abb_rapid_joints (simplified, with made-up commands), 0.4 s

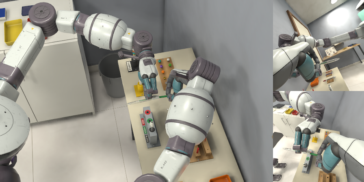R joints 136 18 -82 66 121 -89 -12, 783 64 1054, -43 -12 -89, 26 93 -25, 0, tips 24 47 134, 27 68 136, 9 56 79. L joints 142 53 -107 95 5 58 94, 705 79 1056, -18 -71 -68, 1 69 -72, 0, tips 24 -47 133, 28 -65 135, 8 -54 86. Torso joints 275. Base. Camera 416 -693 2241, 17 56 -81, 94 -34 -3
T_ROB_R: MoveAbsJ [136.3,17.9,-82.2,65.8,120.9,-88.8,-12.1], v10, fine, tool0;
T_ROB_R: g_MoveTo 0.0;
T_ROB_R: Set_thumb [23.7,46.9,133.7];
T_ROB_R: Set_index [27.4,67.5,135.8];
T_ROB_R: Set_middle [8.8,56.0,78.7];
T_ROB_L: MoveAbsJ [141.8,52.6,-106.9,94.7,4.9,58.2,94.3], v10, fine, tool0;
T_ROB_L: g_MoveTo 0.0;
T_ROB_L: Set_thumb [24.2,-46.5,132.8];
T_ROB_L: Set_index [27.8,-64.8,135.5];
T_ROB_L: Set_middle [8.5,-54.4,85.6];
Set_torso [274.7];
Set_base [0.0,0.0,0.0];

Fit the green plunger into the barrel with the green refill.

T_ROB_R: MoveAbsJ [136.8,18.2,-82.7,66.3,121.4,-88.5,-11.9], v10, fine, tool0;
T_ROB_R: Set_thumb [24.0,51.7,132.0];
T_ROB_R: Set_index [28.4,60.9,131.6];
T_ROB_R: Set_middle [8.7,56.1,79.5];
T_ROB_L: MoveAbsJ [142.0,52.7,-106.8,94.8,4.9,58.1,94.4], v10, fine, tool0;
T_ROB_L: g_MoveTo 0.1;
T_ROB_L: Set_thumb [24.4,-48.4,132.8];
T_ROB_L: Set_index [27.8,-62.4,133.6];
T_ROB_L: Set_middle [8.4,-54.5,85.0];
Set_torso [272.9];
Set_base [0.1,0.0,0.0];
